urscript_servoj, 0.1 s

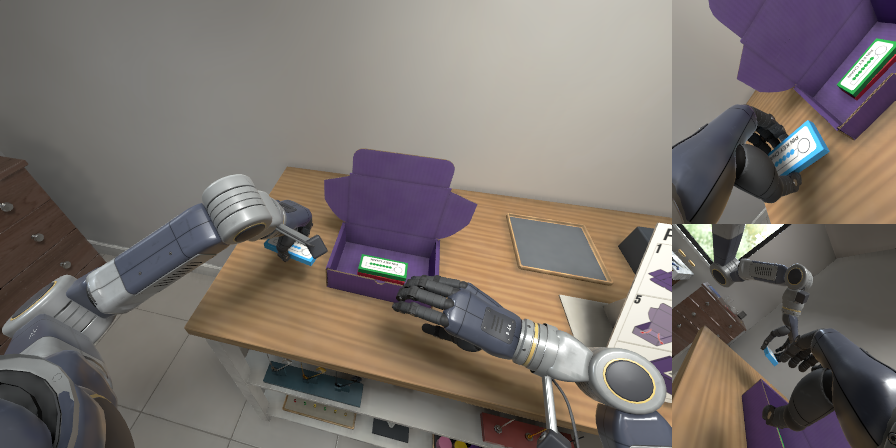R joints 97 30 -97 121 102 -62 -75, 368 -59 143, 37 65 -66, 2 70 71, 60, tips 15 10 124, 21 85 126, 4 85 125, -12 86 121, -27 87 109. L joints 51 65 -72 118 41 -91 33, 480 183 131, 8 15 -99, -97 25 -4, 39, tips 15 -21 124, 21 -75 125, 4 -75 125, -13 -75 121, -28 -72 109. Torso joints 529. Base. Head 12 44. Camera 113 17 574, 70 15 -69, 21 -98 0
servoj([1.6873, 0.5251, -1.6881, 2.1055, 1.7886, -1.0859, -1.3030]) # right
rq_move(95) # right
set_thumb([0.015, 0.010, 0.124]) # right
set_index([0.021, 0.085, 0.126]) # right
set_middle([0.004, 0.085, 0.125]) # right
set_ring([-0.012, 0.086, 0.121]) # right
set_little([-0.027, 0.087, 0.109]) # right
servoj([0.8943, 1.1258, -1.2571, 2.0573, 0.7181, -1.5879, 0.5759]) # left
rq_move(151) # left
set_thumb([0.015, -0.021, 0.124]) # left
set_index([0.021, -0.075, 0.125]) # left
set_middle([0.004, -0.075, 0.125]) # left
set_ring([-0.013, -0.075, 0.121]) # left
set_little([-0.028, -0.072, 0.109]) # left
set_torso([0.529])
set_base([0.000, 0.000, 0.0000])
set_head([0.2088, 0.7664])

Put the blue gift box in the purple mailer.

servoj([1.6879, 0.5255, -1.6875, 2.1064, 1.7899, -1.0867, -1.3026]) # right
rq_move(96) # right
set_thumb([0.015, 0.009, 0.124]) # right
servoj([0.6628, 1.1614, -1.2570, 1.9617, 0.6314, -1.6517, 0.7364]) # left
rq_move(190) # left
set_thumb([0.015, -0.041, 0.119]) # left
set_index([0.020, -0.063, 0.123]) # left
set_middle([0.004, -0.069, 0.124]) # left
set_ring([-0.012, -0.072, 0.121]) # left
set_little([-0.028, -0.071, 0.109]) # left
